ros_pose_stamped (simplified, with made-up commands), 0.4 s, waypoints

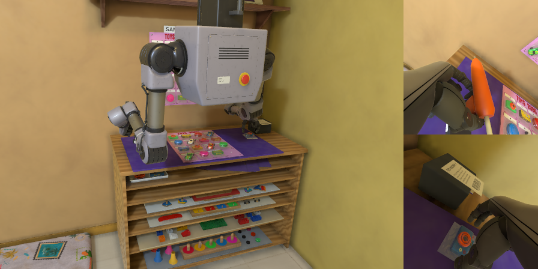R 481 -593 778, 0 0 -100, -27 -96 0, 70, tips 15 4 125, 24 89 126, 5 89 125, -11 40 66, -27 38 59. L 505 144 876, 16 -87 -47, -87 -35 35, 28, tips 15 -16 125, 23 -74 126, 5 -45 63, -12 -43 56, -28 -40 50. Base. Camera -907 609 1357, 81 -49 -32, -50 -86 4
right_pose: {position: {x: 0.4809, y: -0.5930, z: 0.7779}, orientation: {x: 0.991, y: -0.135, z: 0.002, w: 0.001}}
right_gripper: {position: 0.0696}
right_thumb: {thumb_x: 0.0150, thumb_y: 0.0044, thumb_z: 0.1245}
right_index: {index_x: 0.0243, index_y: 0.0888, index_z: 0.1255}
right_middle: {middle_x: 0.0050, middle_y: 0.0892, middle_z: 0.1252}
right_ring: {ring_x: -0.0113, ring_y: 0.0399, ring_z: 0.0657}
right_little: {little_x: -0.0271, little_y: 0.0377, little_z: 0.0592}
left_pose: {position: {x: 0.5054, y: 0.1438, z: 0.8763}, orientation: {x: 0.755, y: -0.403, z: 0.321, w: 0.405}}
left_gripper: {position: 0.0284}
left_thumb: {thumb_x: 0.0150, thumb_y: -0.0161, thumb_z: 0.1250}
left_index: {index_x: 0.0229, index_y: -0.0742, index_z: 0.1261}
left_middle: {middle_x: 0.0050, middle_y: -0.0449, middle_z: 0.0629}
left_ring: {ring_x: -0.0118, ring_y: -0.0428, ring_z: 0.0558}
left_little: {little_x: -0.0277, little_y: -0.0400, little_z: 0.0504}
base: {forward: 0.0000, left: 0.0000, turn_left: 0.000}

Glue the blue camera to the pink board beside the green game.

right_pose: {position: {x: 0.4817, y: -0.5917, z: 0.7571}, orientation: {x: 0.991, y: -0.134, z: 0.002, w: 0.001}}
right_gripper: {position: 0.0639}
right_thumb: {thumb_x: 0.0150, thumb_y: 0.0079, thumb_z: 0.1245}
right_index: {index_x: 0.0243, index_y: 0.0858, index_z: 0.1255}
right_middle: {middle_x: 0.0050, middle_y: 0.0858, middle_z: 0.1252}
right_ring: {ring_x: -0.0114, ring_y: 0.0398, ring_z: 0.0658}
right_little: {little_x: -0.0273, little_y: 0.0379, little_z: 0.0585}
left_pose: {position: {x: 0.5058, y: 0.1440, z: 0.8770}, orientation: {x: 0.755, y: -0.403, z: 0.321, w: 0.405}}
left_gripper: {position: 0.0131}
left_thumb: {thumb_x: 0.0190, thumb_y: -0.0301, thumb_z: 0.1230}
left_index: {index_x: 0.0209, index_y: -0.0584, index_z: 0.1224}
left_middle: {middle_x: 0.0050, middle_y: -0.0449, middle_z: 0.0628}
left_ring: {ring_x: -0.0117, ring_y: -0.0428, ring_z: 0.0558}
left_little: {little_x: -0.0277, little_y: -0.0401, little_z: 0.0504}
base: {forward: -0.0002, left: -0.0001, turn_left: 0.000}
